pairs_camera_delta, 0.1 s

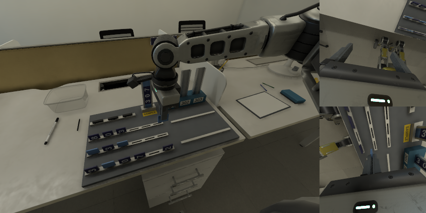R 12 29 434, -1 74 67, -30 -64 71, 3. L -379 86 139, 0 74 67, 95 -21 23, 110. Base. Head -18 42. Camera 460, 0 -74 -67

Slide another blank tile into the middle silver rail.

R: position x=+20 y=-46 z=+16 rotation rx=+0.2 ry=+0.1 rz=-0.1 grip=-3 | L: position x=+0 y=+0 z=+0 | base forward=+0 left=+0 turn_left=+0.0
